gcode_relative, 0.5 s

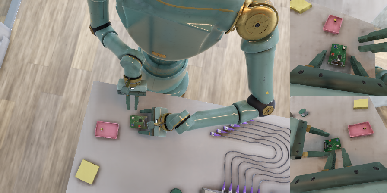R 391 -37 58, 67 19 -72, 26 -96 -1, 20. L 436 22 29, 18 -68 -72, -97 -26 0, 76. Camera 489 50 943, -17 -6 -98, -32 95 0

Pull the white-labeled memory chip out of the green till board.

T2 G91 G1 X1.3 Y-3.7 Z-7.2 A0.2 B-0.3 C0.0 S76.0
